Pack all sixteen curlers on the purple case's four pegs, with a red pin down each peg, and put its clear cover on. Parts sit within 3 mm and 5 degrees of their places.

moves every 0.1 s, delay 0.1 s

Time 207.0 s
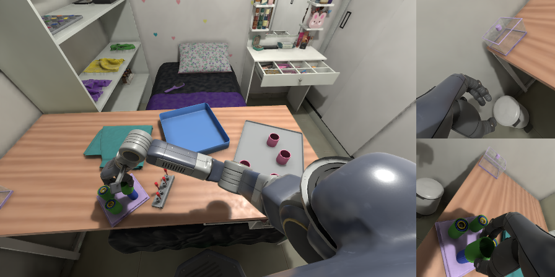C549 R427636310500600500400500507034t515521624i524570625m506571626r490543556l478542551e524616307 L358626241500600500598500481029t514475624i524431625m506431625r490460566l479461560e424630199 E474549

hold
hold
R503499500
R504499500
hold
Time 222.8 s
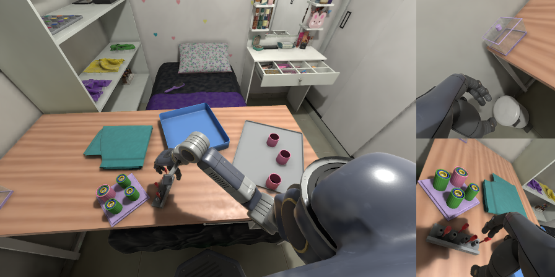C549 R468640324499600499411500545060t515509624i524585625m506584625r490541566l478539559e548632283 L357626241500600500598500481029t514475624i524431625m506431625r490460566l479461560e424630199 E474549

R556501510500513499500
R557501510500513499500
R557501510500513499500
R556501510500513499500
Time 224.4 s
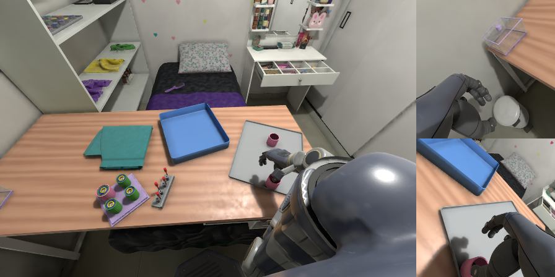C549 R564641327500600501467499594060t515509624i524585625m506584625r490541566l478539559e539636255 L357626241500600500598500481029t514475624i524431625m506431625r490460566l479461560e424630199 E474549

R511511496
R504507498
hold
hold
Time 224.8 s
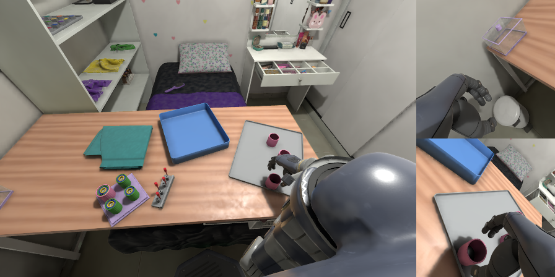C549 R571645324500600500471500596060t515509624i524585625m506584625r490541566l478539559e538635255 L357626241500600500598500481029t514475624i524431625m506431625r490460566l479461560e423630199 E474549

R500499499501501500500
hold
R501501500500500500500
R501504501
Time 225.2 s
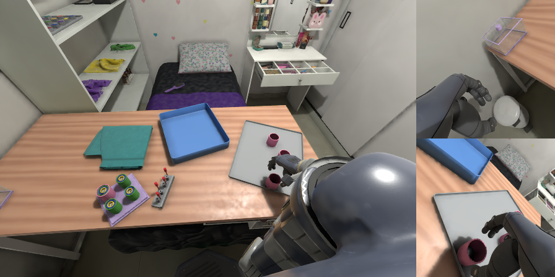C549 R571645324500600500472500596060t515509624i524585625m506584625r490541566l478539559e538635254 L357626241500600500598500481029t514475624i524431625m506431625r490460566l479461560e424630200 E474549

R501509501
R501515501
R501518500
R501515499
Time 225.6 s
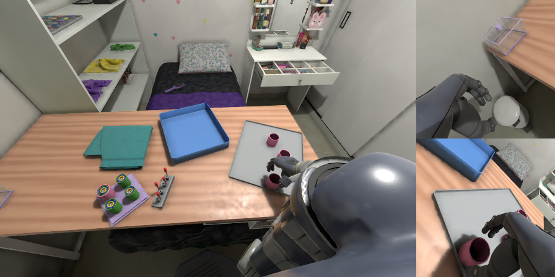C549 R571650325500600500472500596060t515509624i524585625m506584625r490541566l478539559e537635253 L357626241500600500598500481029t514475624i524431625m506431625r490460566l479461560e423630199 E474549

R501510499t500506500i500494500m500494500
R500506499t500502500i500496500m500495500
Rt500506500m500498500r500500499l501500499
Ri500496500m500496500r500499500l501500500
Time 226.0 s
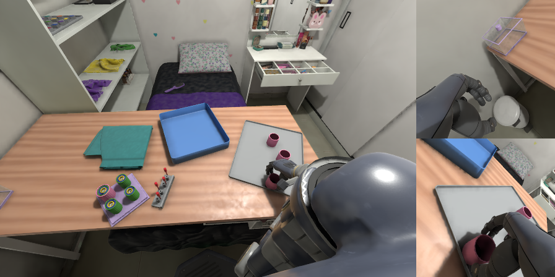C549 R571654325500600500472500596053t515512624i524581625m506580625r490541566l478539559e534635251 L357626241500600500598500481029t514475624i524431625m506431625r490460566l479461560e424630200 E474549

Rt500504500i500495500m500495500
Rt500504500i500495500
Rt500504500i500496500m500496500
Rt500502500i500499500m500499500
Rt500506499i499497499m500498499r500501499l500500499
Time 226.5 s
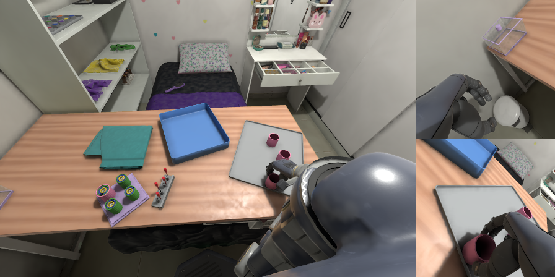C549 R571654325500600500472500596045t515516625i524576626m506575625r490540566l479539559e534635251 L357626241500600500598500481029t514475624i524431625m506431625r490460566l479461560e424630200 E474549

Rt500510498i499496499m500496498r500500497l500500497
Rt501511498i499495499
R501501499t501512498i499493499m500494499r500500497
Rr500500497l501501498
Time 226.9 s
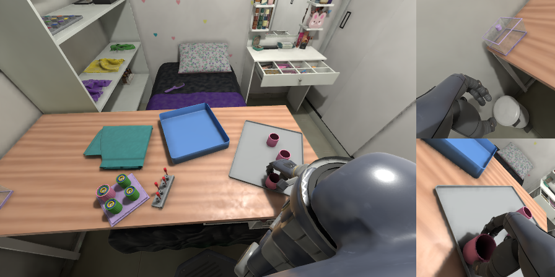C549 R571654325500600500472500596043t515517624i524576625m506575625r490540563l479539557e534635251 L357626241500600500598500481029t514475624i524431625m506431625r490460566l479461560e424630200 E474549

Rl501501498
Rr500500497l501501498
Rr500500497l500500498
hold
R500495499r500501497l500500498
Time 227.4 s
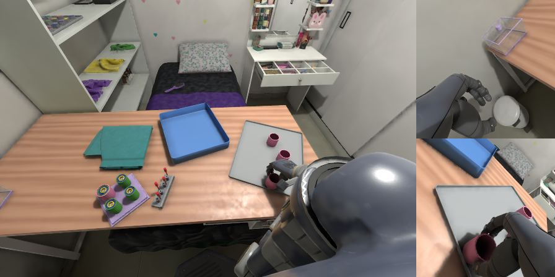C549 R571655325500600500472500596043t515517624i523576625m506575625r490540560l479541554e534635251 L357626241500600500598500481029t514475624i524431625m506431625r490460566l479461560e424630200 E474549

R500488499
R501476500
R501463500r500501499l500501499
R496457502
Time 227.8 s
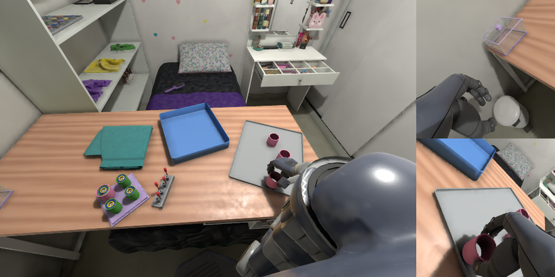C549 R571649325500600500472500596043t515517624i523576625m506575625r490541557l479541552e536635253 L357626241500600500598500481029t514475624i524431625m506431625r490460566l479461560e424630200 E474549

R488458505
R475469510500499500500t500511499r499501499
R462483515500496500500
R453493517500492500500
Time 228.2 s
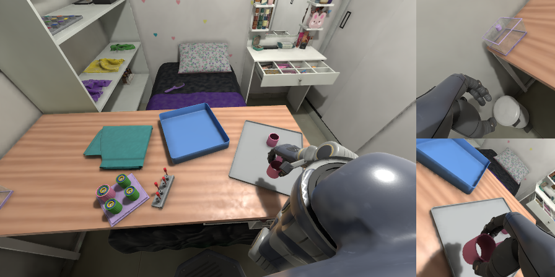C549 R565632328500600500471500596043t515517624i523575625m506575625r490542557l478541551e545636261 L357626241500600500598500481029t514475624i524431625m506431625r490460566l479461560e423630199 E474549

R449497516500488501500e508500503
R448499513500486501500
R448500510500486500500
R446500507501486500500
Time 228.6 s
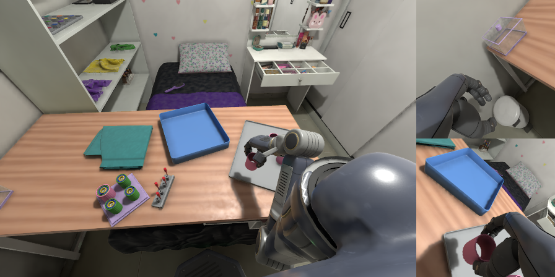C549 R543630335500600499456501590043t515517624i523575625m506575625r490542556l478542551e549636263 L357626241500600500598500481029t514475624i524431625m506431625r490460566l479461560e424630199 E474549

R446500504501487501500
R446500500500487501500
R447500496500488501500
R447499494501488501500
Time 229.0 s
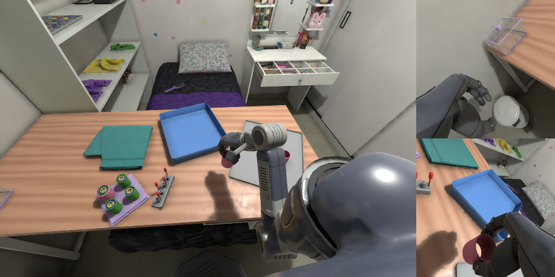C549 R519631337501600499439501579043t515517624i523575625m506575625r490542556l478542551e551635268 L357626241500600500598500481029t514475624i524431625m506431625r490460566l479461560e424630199 E474549

R447499493501488501500
R446499492500489501500
R446500492500489501500
R447500493500489500500e495491532
